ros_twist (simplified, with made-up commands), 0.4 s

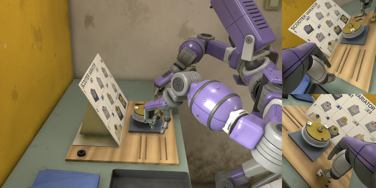R 467 -127 84, 1 0 -100, 93 36 1, 18, tips 15 24 125, 16 71 126, 6 44 74, -10 40 66. L 471 239 150, 0 0 -100, -82 57 0, 11, tips 15 -28 124, 15 -65 125, 7 -43 74, -10 -40 66. Base. Camera 440 1114 657, 9 -91 -40, -99 -11 2

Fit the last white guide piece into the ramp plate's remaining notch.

right_twist: {linear: {x: -0.014, y: -0.015, z: -0.049}, angular: {x: 0.00, y: 0.00, z: -0.60}}
right_gripper: {position: 0.019}
right_thumb: {thumb_x: 0.000, thumb_y: 0.000, thumb_z: 0.000}
right_index: {index_x: 0.000, index_y: 0.000, index_z: 0.000}
right_middle: {middle_x: 0.000, middle_y: 0.000, middle_z: 0.000}
right_ring: {ring_x: 0.000, ring_y: 0.000, ring_z: 0.000}
left_twist: {linear: {x: 0.000, y: 0.000, z: 0.000}, angular: {x: 0.00, y: 0.00, z: 0.00}}
left_gripper: {position: 0.011}
left_thumb: {thumb_x: 0.000, thumb_y: 0.000, thumb_z: 0.000}
left_index: {index_x: 0.000, index_y: 0.000, index_z: 0.000}
left_middle: {middle_x: 0.000, middle_y: 0.000, middle_z: 0.000}
left_ring: {ring_x: 0.000, ring_y: 0.000, ring_z: 0.000}
cmd_vel: {linear: {x: 0.000, y: 0.000}, angular: {z: 0.000}}
